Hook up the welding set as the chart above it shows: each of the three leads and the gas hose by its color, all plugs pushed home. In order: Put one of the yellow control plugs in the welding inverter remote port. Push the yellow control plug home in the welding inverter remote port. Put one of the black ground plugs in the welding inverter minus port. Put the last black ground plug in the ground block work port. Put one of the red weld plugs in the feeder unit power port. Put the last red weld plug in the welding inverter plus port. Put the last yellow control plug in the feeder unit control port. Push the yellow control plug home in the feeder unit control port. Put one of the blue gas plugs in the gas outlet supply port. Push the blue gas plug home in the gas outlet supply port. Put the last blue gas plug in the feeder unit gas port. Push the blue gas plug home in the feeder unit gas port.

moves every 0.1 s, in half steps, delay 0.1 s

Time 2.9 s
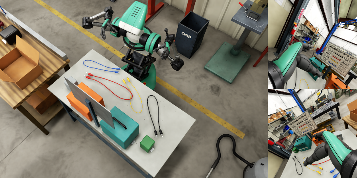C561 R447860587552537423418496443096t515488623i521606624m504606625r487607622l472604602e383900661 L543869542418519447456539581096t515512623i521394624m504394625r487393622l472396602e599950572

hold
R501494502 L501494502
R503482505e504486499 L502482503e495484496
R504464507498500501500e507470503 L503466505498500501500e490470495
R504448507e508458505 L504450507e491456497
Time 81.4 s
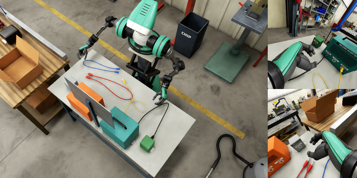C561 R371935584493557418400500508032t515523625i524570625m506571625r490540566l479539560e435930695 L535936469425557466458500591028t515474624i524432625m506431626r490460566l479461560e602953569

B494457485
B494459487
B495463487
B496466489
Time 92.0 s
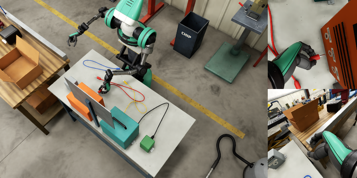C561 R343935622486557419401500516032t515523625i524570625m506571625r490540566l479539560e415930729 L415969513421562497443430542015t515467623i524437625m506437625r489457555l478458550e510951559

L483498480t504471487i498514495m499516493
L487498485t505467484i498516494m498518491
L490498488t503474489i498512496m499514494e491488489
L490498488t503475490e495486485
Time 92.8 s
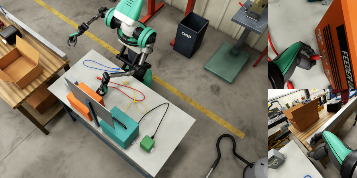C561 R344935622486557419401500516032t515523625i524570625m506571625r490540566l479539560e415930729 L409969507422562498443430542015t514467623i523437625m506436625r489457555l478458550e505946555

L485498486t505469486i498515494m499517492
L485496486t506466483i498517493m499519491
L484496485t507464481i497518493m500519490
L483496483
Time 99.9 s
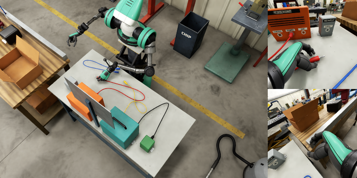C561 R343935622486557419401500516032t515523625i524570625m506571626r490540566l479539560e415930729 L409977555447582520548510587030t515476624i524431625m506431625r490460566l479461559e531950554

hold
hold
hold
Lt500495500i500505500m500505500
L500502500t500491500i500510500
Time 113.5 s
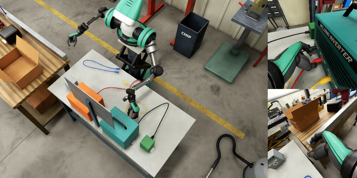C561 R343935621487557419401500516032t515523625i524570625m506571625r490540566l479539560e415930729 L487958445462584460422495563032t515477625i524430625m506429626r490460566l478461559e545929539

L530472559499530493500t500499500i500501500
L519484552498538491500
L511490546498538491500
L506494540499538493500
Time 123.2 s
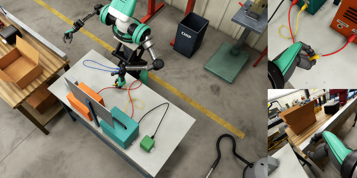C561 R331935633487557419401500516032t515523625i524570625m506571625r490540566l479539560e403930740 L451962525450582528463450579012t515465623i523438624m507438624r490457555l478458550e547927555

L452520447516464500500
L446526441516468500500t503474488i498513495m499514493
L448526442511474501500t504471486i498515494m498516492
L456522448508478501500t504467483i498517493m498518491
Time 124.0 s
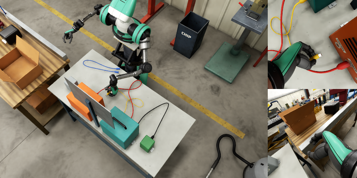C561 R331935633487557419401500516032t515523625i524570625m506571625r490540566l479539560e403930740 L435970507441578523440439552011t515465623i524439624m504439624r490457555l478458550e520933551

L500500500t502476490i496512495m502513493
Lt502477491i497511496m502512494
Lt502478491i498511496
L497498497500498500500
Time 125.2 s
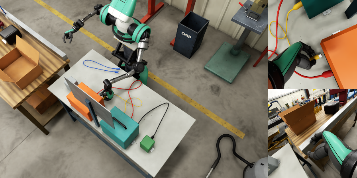C561 R331935633487557419401500516032t515523625i524570625m506571625r490540566l479539560e403930740 L425969495443580520433440544011t515465623i524440625m506439624r490457555l478458550e502927548

L491498489t504472487i497514494m497516492
L492498491t504478491i498510496m494513494
L495498494t505476491
Lt507473488i499511496m498515493
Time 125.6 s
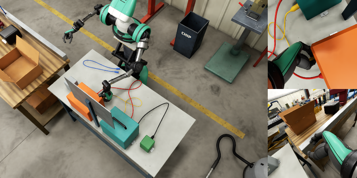C561 R331935633487557419401500516032t515523625i524570625m506571625r490540566l479539560e403930740 L423969492443580520433441544011t513466623i523441624m507438624r490457555l478458550e499925548

Lt509468484i499513495m500517491
Lt509465482i498514494m500518490
Lt510463481i497517494m499521490
L499498496m498522489
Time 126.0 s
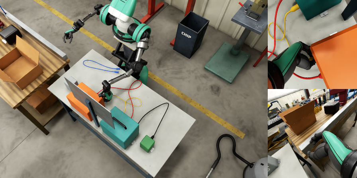C561 R332935633487557419401500516032t515523625i524570625m506571625r490540566l479539560e403930740 L423969492443580520433441544011t512465623i524441624m507438624r490457555l478458550e499925548

hold
L498498494t510466483i497515493m498521489
L496500493t509469486i498513494m501517491
L493500492t509472488i499512496m502515493
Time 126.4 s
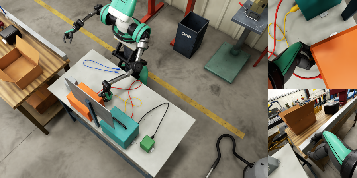C561 R332935633487557419401500516032t515523625i524570625m506571625r490540566l479539560e403930740 L423968492443580520433441544010t512466623i523442625m504439625r490457555l478458550e499925548

Lt510473489i499511496
L491500492i498510496
Lt510475490i498509496m499515493
Lt510476491i498508497m499514494
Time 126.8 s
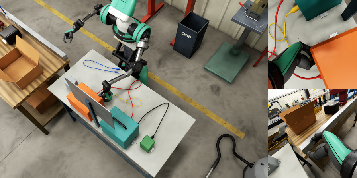C561 R332935633487557419401500516032t515523625i524570625m506571626r490540566l479539560e403930740 L423968491443580520433441544010t513466623i523442624m507439625r490457555l478458550e498924548

Li499508497
L495502497t511473489i499509497m499515493
L505504509
L515504524e541518499
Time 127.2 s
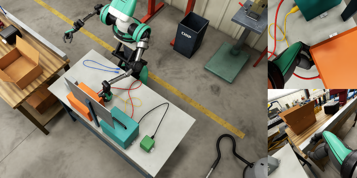C561 R332935633487557419401500516032t515523625i524570625m506571625r490540566l479539560e403930740 L423968491443580520433441544011t513466624i523442624m506439625r490457555l478458550e498924548

L527504535
L534500539t500483493i498510496m500512494
L534500539t493513505i500498501m501490506r500503510l501503509
L528500536i500499501
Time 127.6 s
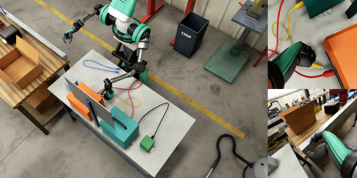C561 R331935633487557419401500516032t515523625i524570625m506571626r490540566l479539560e403930740 L427969497443580519433441545000t521452619i523443624m505453618r490457555l478458550e507928548

L517502523
hold
Lr500500501
L500500500500500500500t500501500i500499500m500499500
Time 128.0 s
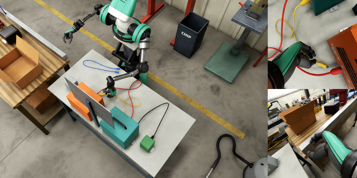C561 R331935633487557419401500516032t515523625i524570625m506571625r490540566l479539560e403930740 L431969502443580520433441544008t515464624i523442625m506442625r490460565l479461559e513931549

L500500503496506498500t500507500i500494500m500493500
L500500503490514495500t500509500i500491500m500491500
L498500504482522492500
L498502507478528490500
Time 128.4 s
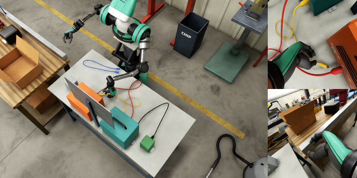C561 R331935633487557419401500516032t515523625i524570625m506571625r490540566l479539560e403930740 L431969503445581520434443549019t515470624i523436625m506436625r490460566l479461559e513931549

L498504507477530488500
L498504507477532488500
L497502508477532488500
L498502510477530488500
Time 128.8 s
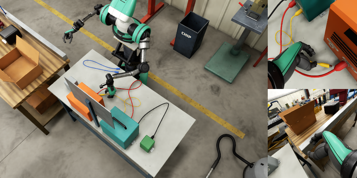C561 R331935633487557419401500516032t515523625i524570625m506571625r490540566l479539560e403930740 L431970504455588517443457570026t515473624i524433625m506433625r490460566l479461559e515931549

L497502508478530490500
L498504510478532490500
L499504508477532488500
L499504508477530488500
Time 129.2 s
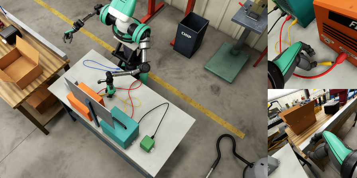C561 R331935633487557419401500516032t515523625i524570625m506571626r490540566l479539560e403930740 L431971505465593511458474587026t515474624i524433625m506433625r490460566l479461559e518930549

L497502508477530488500
L498504510477532488500
L498502507478530490500e520490496
L498504507482526492500
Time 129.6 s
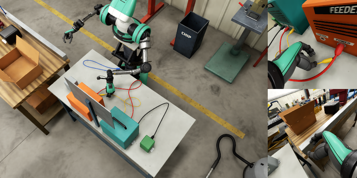C561 R331935633487557419401500516032t515523625i524570625m506571625r490540566l479539560e403930740 L431972507475597502476492597026t515474624i524433625m506433625r490460566l479461559e521930549

L500502506486518493500
L500502506492512497500
L501500502496506498500
hold
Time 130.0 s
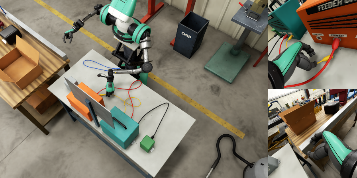C561 R331935633487557419401500516032t515523625i524570625m506571625r490540566l479539560e403930740 L431972508480598495490503600026t515474624i524433625m506433625r490460566l479461559e523929548

hold
L487504503
L474506504
L466508506
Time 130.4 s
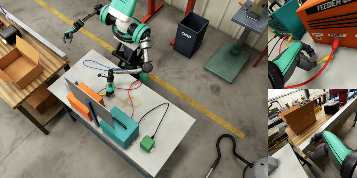C561 R331935633487557419401500516032t515523625i524570625m506571625r490540566l479539560e403930740 L430973508480598495491503600026t515474624i524433625m506433625r490460566l479461559e523929548

L467508505
L468510506
L468510506
L475514505
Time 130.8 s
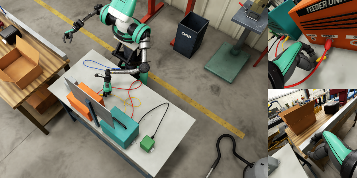C561 R331935633487557419401500516032t515523625i524570625m506571625r490540566l479539560e403930740 L424975509480598495491503600026t515474624i524433625m506433625r490460566l479461559e516931549

L480520504t501500500
L487524500
L490524501
L494514500
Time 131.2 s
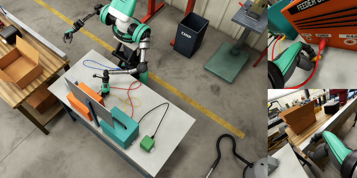C561 R331935633487557419401500516032t515523625i524570625m506571625r490540566l479539560e403930740 L419978509480598495492503600026t514474624i524433625m506433625r490460566l479461559e512932550

L497506500
Lt502501500
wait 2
L500504500
L500508500t501500501
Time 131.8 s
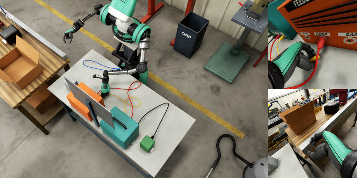C561 R332935633487557419401500516032t515523625i524570625m506571625r490540566l479539560e403930740 L419980509480598495492503600027t515474624i524433625m506433625r490460566l479461559e512933550

hold
hold
Lt501500500
hold
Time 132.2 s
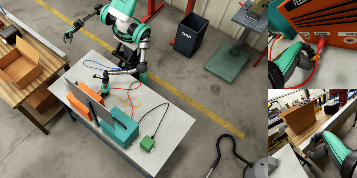C561 R332935633487557419401500516032t515523625i524570625m506571625r490540566l479539560e403930740 L419980509480598495492503600026t515474625i524433625m506433625r490460566l479461559e512933551

L497504500
L496502501499498498500
L496498501499496498500
L494500500
L494504500498496501500t501500500
Lt501500500
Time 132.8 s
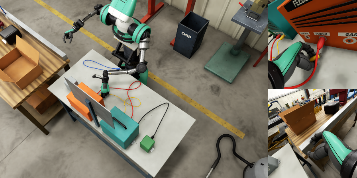C561 R332935633487557419401500516032t515523625i524570625m506571625r490540566l479539560e403930740 L418980509480598495490503599027t515474625i524433625m506433625r490460566l479461559e510933551

L497506500500498500500
hold
Lt501495500i500505500m500505500
hold
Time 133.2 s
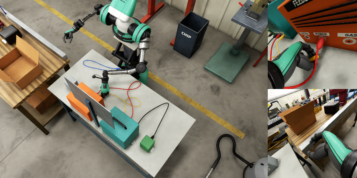C561 R332935633487557419401500516032t515523625i524570625m506571625r490540566l479539560e403930740 L418980510480598494489504599026t514474624i524433625m506433625r490460566l479461559e510933551

Li500505500
Lt502494500i500505500m500505500
hold
Lt502494500
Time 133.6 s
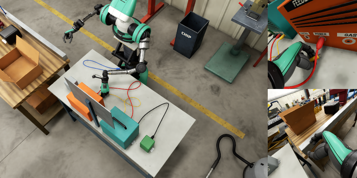C561 R332935633487557419401500516032t515523625i524570625m506571625r490540566l479539560e403930740 L418980510480598494489503599017t513471625i524439625m506438625r490460566l479461559e510933551

Lt503483495i499508497m500507497r500500499l500500499
Lt505468487i497516494m499514493r500500497l501500497
Lt505465484i497517493m499516492
Lt505470487i497515494m499514493r500500497l501499497
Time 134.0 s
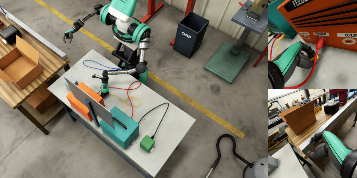C561 R332935633487557419401500516032t515523625i524570625m506571625r490540566l479539560e403930740 L418980510480598494489504599012t514468625i524441625m506440625r490460565l479461558e510933551

Lt504473489i498514495m499513494r500500497l501500497
Lt504475491i498513496m499512495l500500498
Lt504477492i499512496m500511496r500499497l500500498
L503500497t504480493i498510496m500510496r500499497l500500498
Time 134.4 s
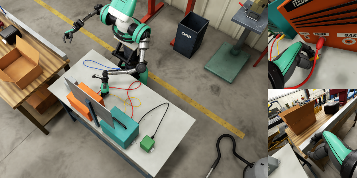C561 R332935633487557419401500516032t515523625i524570625m506571625r490540566l479539560e403930740 L418980510480598494489504599012t513467624i524441625m506440625r490460561l479461555e510933551

L506490498t503483495i498509497m500509497l500499498
L510478494504496502500t503486496i498507498m499507497r500499498l500499498e508488491
L518470493512490505500t502487496i499507498r500499498e514484488
L523472490522482510500t502488497i499506498m499506498l500499499
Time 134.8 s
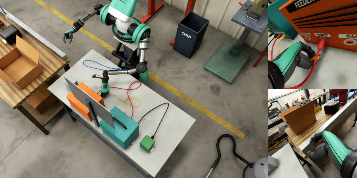C561 R331935633487557419401500516032t515523625i524570625m506571625r490540566l479539560e403930740 L419979509479598495488503599013t514468625i523441626m507440625r490459558l478460552e511932550

L525480489527478513500t502491498i500505499m500504499r500499499
L526488488529476515500t502492498i500504499r500499501l500499501
L526492491530476514500l501500502
L525492492530476514500t501492498m500504498r500500502
